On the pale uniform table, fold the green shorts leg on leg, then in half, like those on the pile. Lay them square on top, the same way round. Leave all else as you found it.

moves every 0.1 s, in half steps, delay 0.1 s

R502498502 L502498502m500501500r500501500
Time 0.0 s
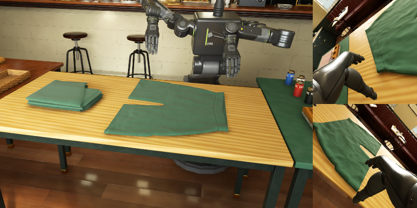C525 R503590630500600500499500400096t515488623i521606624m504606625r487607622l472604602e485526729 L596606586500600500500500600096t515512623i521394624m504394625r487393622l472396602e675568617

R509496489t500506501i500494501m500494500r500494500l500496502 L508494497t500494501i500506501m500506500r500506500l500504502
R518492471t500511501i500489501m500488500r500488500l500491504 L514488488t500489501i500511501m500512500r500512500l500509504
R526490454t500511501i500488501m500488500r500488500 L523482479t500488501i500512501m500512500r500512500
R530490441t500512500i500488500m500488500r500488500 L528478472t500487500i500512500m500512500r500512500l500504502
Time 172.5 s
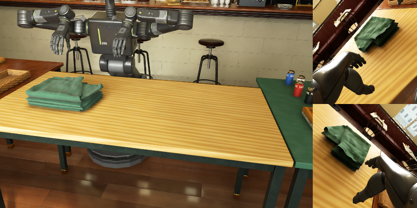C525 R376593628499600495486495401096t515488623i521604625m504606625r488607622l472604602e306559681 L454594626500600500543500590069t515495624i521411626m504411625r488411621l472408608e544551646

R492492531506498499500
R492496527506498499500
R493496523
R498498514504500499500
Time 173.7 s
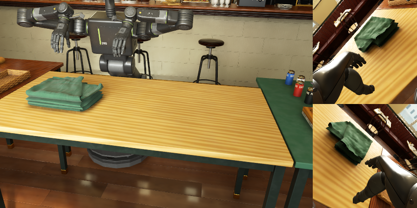C525 R375592635500600500487500401096t515488623i521604625m504606625r488607622l472604602e304558686 L454594626500600500543500590069t515495624i521411626m504411625r488411621l472408608e544551646

hold
hold
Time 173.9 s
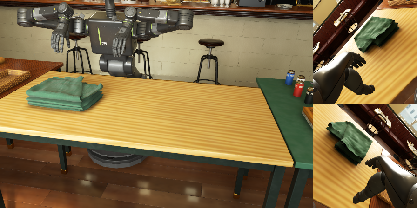C525 R375592635500600500487500401096t515488623i521604625m504606625r488607622l472604602e304558686 L454594626500600500543500590069t515495624i521411626m504411625r488411621l472408608e544551646

hold
hold
hold
hold
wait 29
done
